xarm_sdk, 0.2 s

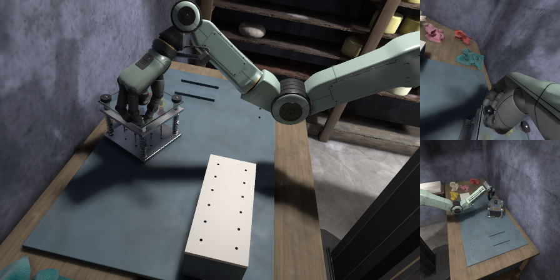R 764 118 1048, 3 5 -100, 61 79 6, 18, tips 14 36 148, 31 68 149, 7 76 149, -13 52 68. Base. Camera 547 664 1493, 5 -75 -66, -98 -17 12
arm.set_servo_cartesian([764.2, 118.1, 1047.8, 176.4, -0.4, 142.4])
arm.set_gripper_position(130)
arm.move_thumb(14.2, 35.5, 147.7)
arm.move_index(31.3, 68.5, 148.7)
arm.move_middle(7.5, 75.9, 149.3)
arm.move_ring(-13.5, 52.1, 67.6)
base.move(0.0, 0.0, 0.0)

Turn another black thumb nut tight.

arm.set_servo_cartesian([767.7, 119.6, 1048.7, 176.2, 0.1, 126.4])
arm.set_gripper_position(20)
arm.move_thumb(25.1, 57.5, 141.7)
arm.move_index(28.7, 62.3, 146.2)
arm.move_middle(7.4, 62.9, 144.3)
arm.move_ring(-13.5, 52.2, 67.6)
base.move(-0.1, 0.0, 0.0)
